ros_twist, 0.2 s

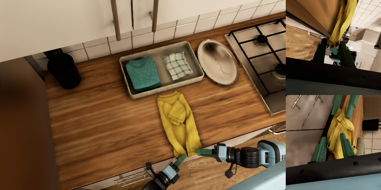R 462 2 923, 42 80 -43, 20 38 90, 31. L 459 85 923, 45 -86 -25, 12 -22 97, 29. Base. Camera 358 306 1944, 40 -13 -91, -29 -96 1

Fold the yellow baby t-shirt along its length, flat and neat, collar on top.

right_twist: {linear: {x: 0.004, y: -0.002, z: 0.002}, angular: {x: 0.00, y: 0.00, z: 0.00}}
right_gripper: {position: 0.031}
left_twist: {linear: {x: 0.007, y: 0.001, z: 0.004}, angular: {x: 0.00, y: 0.00, z: 0.00}}
left_gripper: {position: 0.029}
cmd_vel: {linear: {x: 0.000, y: 0.000}, angular: {z: 0.00}}
